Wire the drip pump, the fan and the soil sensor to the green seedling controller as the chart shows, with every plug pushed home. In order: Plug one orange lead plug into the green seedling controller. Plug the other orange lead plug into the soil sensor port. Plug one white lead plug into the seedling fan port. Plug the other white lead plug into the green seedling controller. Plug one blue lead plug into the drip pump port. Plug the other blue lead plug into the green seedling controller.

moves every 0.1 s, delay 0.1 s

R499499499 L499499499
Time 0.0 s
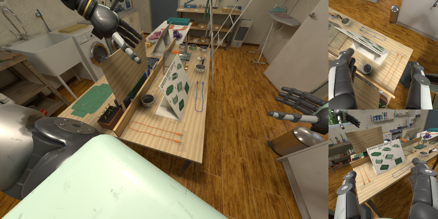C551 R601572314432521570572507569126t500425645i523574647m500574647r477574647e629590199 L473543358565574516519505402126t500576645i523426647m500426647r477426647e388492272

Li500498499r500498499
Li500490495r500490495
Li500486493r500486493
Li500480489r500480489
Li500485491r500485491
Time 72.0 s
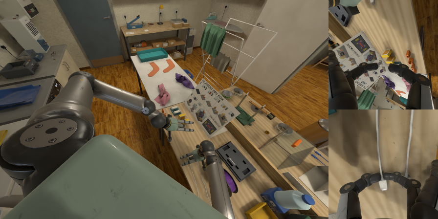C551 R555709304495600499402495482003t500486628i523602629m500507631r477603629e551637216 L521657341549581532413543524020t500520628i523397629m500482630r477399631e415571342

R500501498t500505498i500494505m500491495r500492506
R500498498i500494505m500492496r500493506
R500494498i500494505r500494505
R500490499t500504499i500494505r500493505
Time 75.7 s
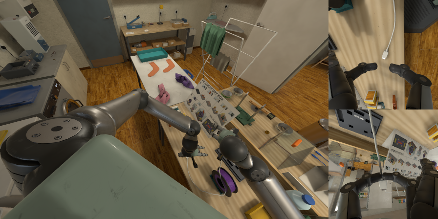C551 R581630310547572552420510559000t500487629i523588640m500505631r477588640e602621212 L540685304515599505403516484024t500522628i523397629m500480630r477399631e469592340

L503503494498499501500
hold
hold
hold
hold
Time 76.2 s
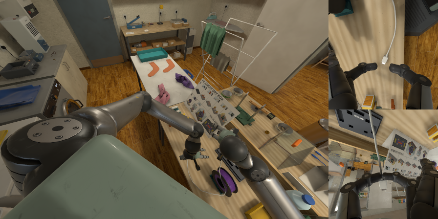C551 R581630310547572552420510559000t500487629i523588640m500505631r477587640e602621212 L541687302513599502403514482024t500522628i523397629m500480630r477399631e472594338

L499500500
R498499499 L498500501
hold
R498499500
Ri500499501 L499499500
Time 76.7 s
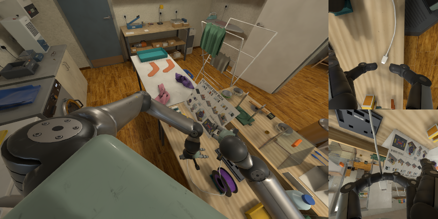C551 R581630310547572552420510559000t500487629i523588640m500505631r477587640e602621212 L541687302514599502403514482024t500522628i523397629m500480630r477399631e472594338

hold
L499500500
L499506500500503500500
L499513500500507500500
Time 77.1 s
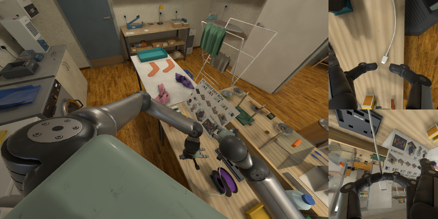C551 R581630310547572552420510559000t500487629i523587641m500505631r477587640e602621212 L541687302514599502403514483024t500522628i523397629m500480630r477399631e472594338

L498522501500511500500
L498528503500514499500
L497530503500514499500e500505497
L498528502500512500500
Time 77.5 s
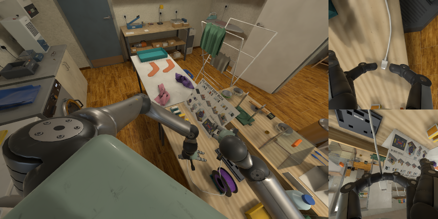C551 R581630310547572552420510559000t500487629i523587641m500505631r477587640e602621212 L541698303514599500401514500024t500522628i523397629m500480630r477399631e471597337

L499523501500508500500
L499516500500503499500
L499510499500501499500
L499506500
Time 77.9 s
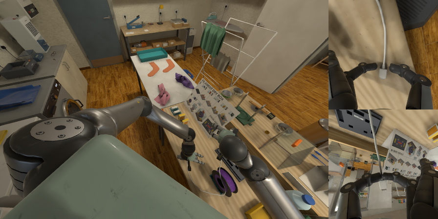C551 R581630310547572552420510559000t500487629i523587641m500505631r477587640e602621212 L540708304514599498401514510024t500522628i523397629m500480630r477399631e471599335

hold
L499502499
Lt500501502
Lt500501503
Lt500499502m500501500r500498498
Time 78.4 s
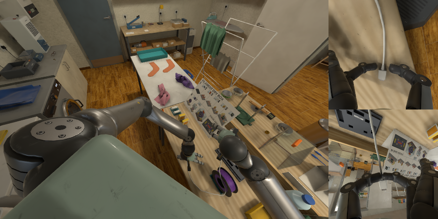C551 R581630310547572552420510559000t500487629i523587641m500505631r477587640e602621212 L540708304514599498402514510023t500521627i523397629m500480630r477399631e472600334

Lt500496502m500505500
hold
Lm500505500
Lt500498501m500505500
Lt500498501m500505500
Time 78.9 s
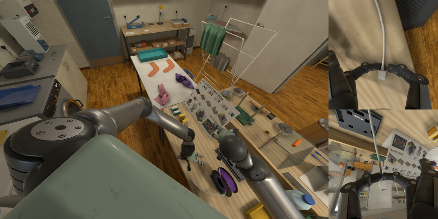C551 R581630310547572552420510559000t500487629i523587641m500505631r477587640e602621212 L540708304514599498401514510014t500517628i523397629m500485630r477400631e472600334

Lt500498501m500505500
Lt500497501m500505500
Lm500505500
Lt500497501m500505500
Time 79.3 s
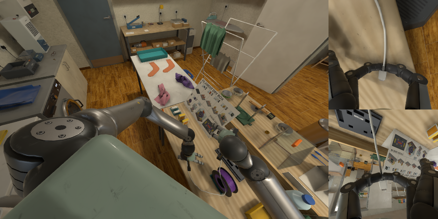C551 R581630310547572552420510559000t500487629i523587641m500505631r477587640e602621212 L540708304514599498402514510005t500514627i523397629m500491630r477400631e472600334

Lt500497501m500504500
Lt500502501m500501499
Lt500499500i500501501m500504497r500499499
Lt500497499i500504503m500507496r500501501
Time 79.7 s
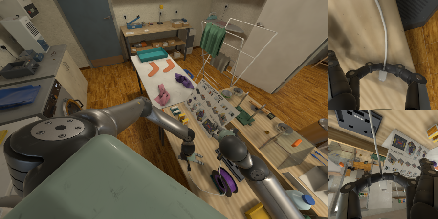C551 R581630310547572552420510559000t500487629i523587641m500505631r477587640e602621212 L540708304514599498402514510002t500513628i523397629m500493631r477400631e472600334

L499500499t500498500i500506505m500506497r500503503
L499496499i500506505r500503503
L500493500i500506505r500503502
L500490500t500497499i500506504
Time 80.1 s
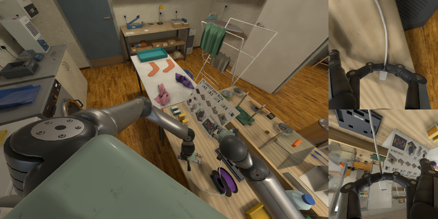C551 R581630310547572552420510559000t500487629i523587641m500505631r477587640e602621212 L540708304514599498402514510001t500513628i523403634m500495630r477403634e471600334

L499490499i500503502r500501500
hold
Li500503502
L499499500
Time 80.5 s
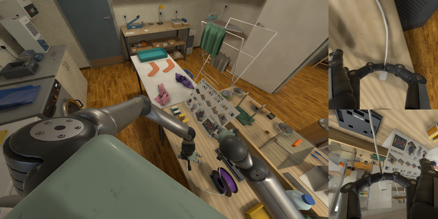C551 R581630310547572552420510559000t500487629i523587641m500505631r477587640e602621212 L540705304514599498402514510000t500513628i523408637m500495630r477410639e471599335

hold
L499498500
L499494499i500499499r500494496
R500499500 L499488500i500498498
L499480502501501500500i500497498r500494495
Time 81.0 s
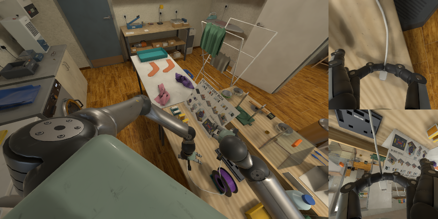C551 R581630310547572552420510559000t500487629i523587641m500505631r477587640e602621212 L540703304514599498402514510000t500513628i523410639m500495630r477408638e470598336

R500500500 L497472504502502500500e499485509
R500500500500500499500 L493465509504503500500i500498499e496479513
L489462515505504499500e491476514
R500499500 L486461521507505499500
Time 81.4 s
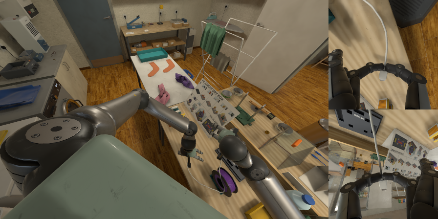C551 R581630311547571552420511559000t500487629i523587641m500505631r477587640e602620212 L538690307515599502402514514000t500513628i523407637m500495630r477408638e469592340

R500499500 L483462526509507499500
L482463528510508499500
L482463529510508499500
L482463529510508499500
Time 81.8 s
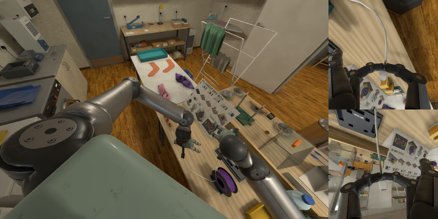C551 R582631311547571552420511559000t500487629i523587641m500505631r477587640e603620212 L531674319518597514405514527000t500513628i523407637m500495630r477408638e461581346

L481464528510508499500e476472509
L481464528510508499500e474472507
L481464528510508499500e470474505
L482464528510508499500
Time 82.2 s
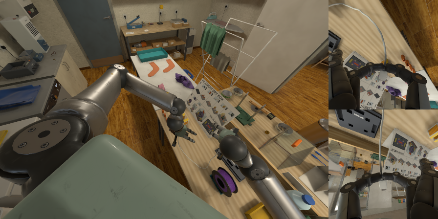C551 R582630311547571552420511559000t500487629i523587641m500505631r477587640e603620212 L523658332522594526409511540000t500513628i523407637m500495630r477408638e449569350

L482464528510507499500
L484468524509506499500
L487475519507506499500
L491482514505504499500
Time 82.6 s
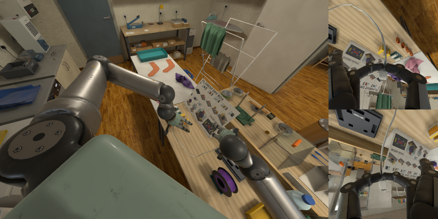C551 R582630311547571552420511559000t500487629i523587641m500505631r477587640e603620212 L516643344527589536414506551000t500513628i523407637m500495630r477408638e435560350

L495487509504502500500
L498494503
hold
L500499499
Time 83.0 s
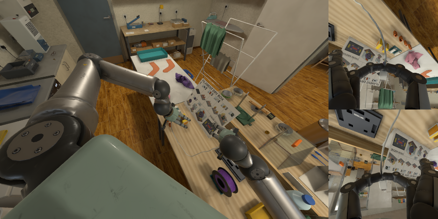C551 R582630311547571552420511559000t500487629i523587641m500505631r477587640e603620212 L514639348529588539416504554000t500513628i523407637m500495630r477408638e429557349

hold
hold
hold
L500499498
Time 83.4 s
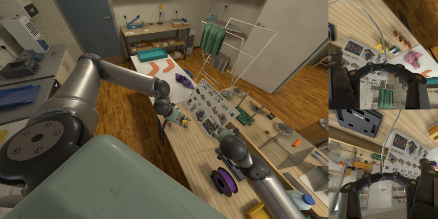C551 R582630311547571552420511559000t500487629i523587641m500505631r477587640e603620212 L514639348529588539416504553000t500513628i523407637m500495630r477408638e429557349

L501499497
hold
hold
hold
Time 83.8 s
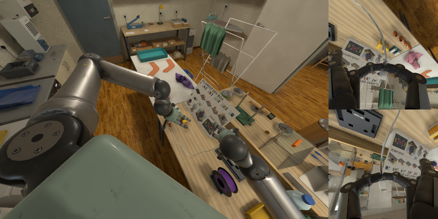C551 R582630311547571552420511559000t500487629i523587641m500505631r477587640e603620212 L514639348529588539416504553000t500513628i523407637m500495630r477408638e429557349

hold
hold
hold
L500499499 B497499495
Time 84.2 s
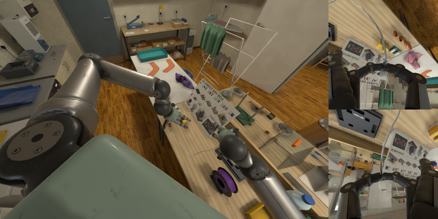C551 R582630311547571552420511559000t500487629i523587641m500505631r477587640e603620212 L514639348529588539416504553000t500513628i523407637m500495630r477408638e429557349

B489495482
B478491465
B468487451
B460485440
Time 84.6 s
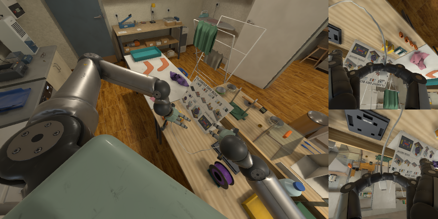C552 R582630309547572551420511559000t500487629i523587641m500505631r477587640e604620213 L514639346529588538416505553000t500513628i523407637m500495630r477408638e427557347

B457483434
Lr500495496 B458484435
Li500501501 B462485441
Li500503502r500497498 B469488451
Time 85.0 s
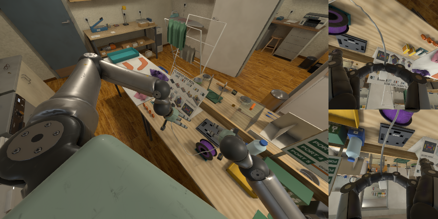C551 R581630311547571552420510559000t500487629i523587641m500505631r477587640e603620218 L514638348528588539416504553000t500513628i523407637m500495630r477407637e426557351

B479492465
Lr500499499 B490496483
R499500503 Li500503502 B500496490
B508490484
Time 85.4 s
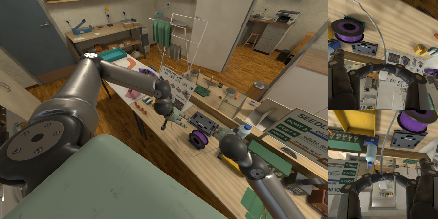C551 R582630312547571552420510559000t500487629i523587641m500505631r477587640e603621214 L515639349528588539415504553000t500513628i523410639m500495630r477406636e429557351

Li500503501r500502502 B514481470
Lr500504502 B519471456
B522463445
B525457435
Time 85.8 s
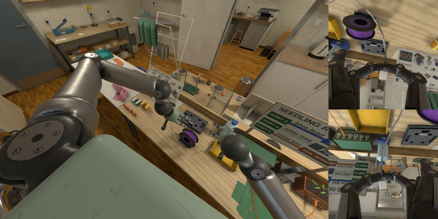C551 R583630310548571551420511559000t500487629i523587641m500505631r477587640e603620213 L516639347529588538416505553000t500513628i523413640m500495630r477409638e427557347

Lr500503502 B528454430
B528454430
B527455431
B526459435
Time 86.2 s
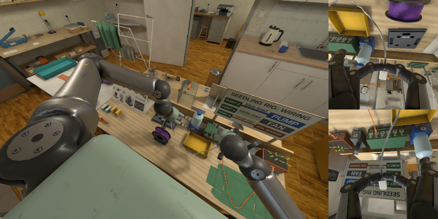C551 R581631311547572552420511559000t500487629i523587641m500505631r477587640e599620214 L514639347528588539416504553000t500513628i523413640m500495630r477412640e422557347

B523463442
B519469452
B514478465
B508488480
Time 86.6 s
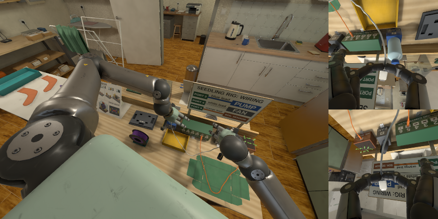C551 R581631310547572552420510559000t500487629i523587641m500505631r477587640e600620213 L513639347528588539415504553000t500513628i523413640m500495630r477413641e424557348

hold
hold
R496498500500500499500
R500500500
